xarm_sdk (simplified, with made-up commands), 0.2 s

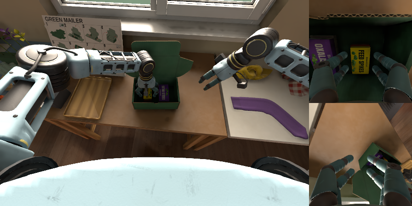R 452 -229 970, 11 29 -95, -57 80 18, 30, tips 19 -23 131, 19 23 131, -19 23 131, -19 -22 131. L 496 38 824, 0 0 -100, 0 100 0, 58, tips 18 37 131, 19 -37 131, -19 -37 131, -19 38 131. Base. Head 0 62. Camera 119 -1 1412, 47 0 -88, 0 -100 0
right.set_servo_cartesian([451.9, -229.2, 969.8, 169.5, 14.8, -147.5])
right.set_gripper_position(230)
right.move_thumb(18.9, -23.2, 130.7)
right.move_index(18.6, 23.2, 130.7)
right.move_middle(-18.6, 22.7, 130.6)
right.move_ring(-18.6, -22.5, 130.8)
left.set_servo_cartesian([495.6, 38.1, 823.9, 180.0, 0.2, 180.0])
left.set_gripper_position(445)
left.move_thumb(18.3, 37.3, 130.9)
left.move_index(18.6, -37.3, 131.5)
left.move_middle(-18.6, -37.5, 131.4)
left.move_ring(-18.6, 37.5, 131.2)
base.move(0.0, 0.0, 0.0)
head.move(0.1, 62.0)

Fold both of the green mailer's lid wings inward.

right.set_servo_cartesian([451.6, -229.2, 970.1, 169.5, 14.8, -147.5])
right.set_gripper_position(227)
right.move_index(18.6, 23.1, 130.5)
right.move_middle(-18.6, 22.1, 130.2)
right.move_ring(-18.6, -21.8, 130.7)
left.set_servo_cartesian([490.6, 43.1, 863.7, 179.9, 0.6, 178.5])
left.set_gripper_position(447)
left.move_thumb(18.3, 37.9, 130.9)
left.move_index(18.6, -37.9, 131.4)
left.move_middle(-18.6, -38.3, 131.5)
left.move_ring(-18.6, 38.4, 131.3)
base.move(0.0, -0.1, 0.0)
head.move(0.0, 61.9)
